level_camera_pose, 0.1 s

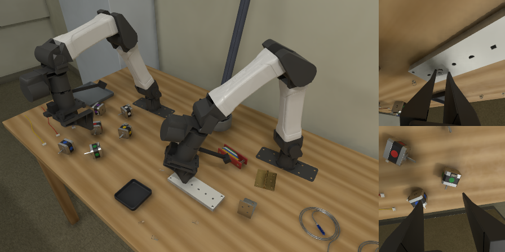R -355 550 712, 1 100 -9, 81 -6 -59, 68. L -17 650 558, -41 91 -2, -2 -3 -100, 19. Camera 676, 0 62 78, 100 1 0
R411637428501600491581494441068 L496663389459591498498497400019

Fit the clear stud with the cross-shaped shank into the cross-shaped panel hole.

R415639426503600492577493437026 L496663390459591499498498400024
